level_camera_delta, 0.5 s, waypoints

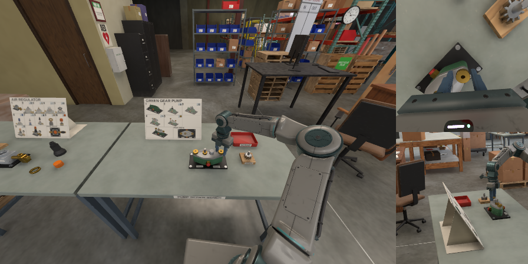R 135 560 554, 3 100 0, 76 -2 -65, 41. Camera 647, 0 60 80, 100 0 0

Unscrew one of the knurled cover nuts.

R498500500503608501500
